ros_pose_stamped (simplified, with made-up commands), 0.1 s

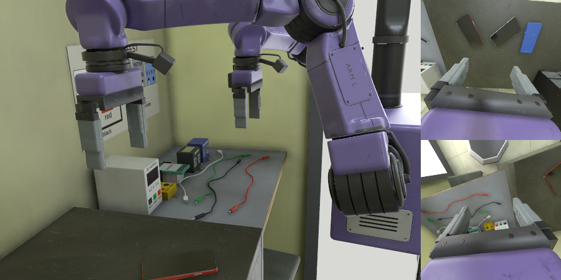R 358 -21 293, 0 0 -100, 0 100 0, 94. L 426 404 339, 0 0 -100, 0 100 0, 94. Base. Camera 65 836 512, 41 -87 -29, -91 -41 -5
right_pose: {position: {x: 0.3580, y: -0.0212, z: 0.2934}, orientation: {x: 0.000, y: -1.000, z: -0.001, w: 0.001}}
right_gripper: {position: 0.0940}
left_pose: {position: {x: 0.4257, y: 0.4037, z: 0.3393}, orientation: {x: -0.001, y: -1.000, z: -0.001, w: 0.000}}
left_gripper: {position: 0.0940}
base: {forward: 0.0000, left: 0.0000, turn_left: 0.000}

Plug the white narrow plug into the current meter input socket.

right_pose: {position: {x: 0.3577, y: -0.0204, z: 0.2935}, orientation: {x: 0.000, y: -1.000, z: 0.000, w: 0.001}}
left_pose: {position: {x: 0.4254, y: 0.4045, z: 0.3391}, orientation: {x: -0.001, y: -1.000, z: 0.000, w: 0.000}}
base: {forward: 0.0000, left: 0.0000, turn_left: -0.042}
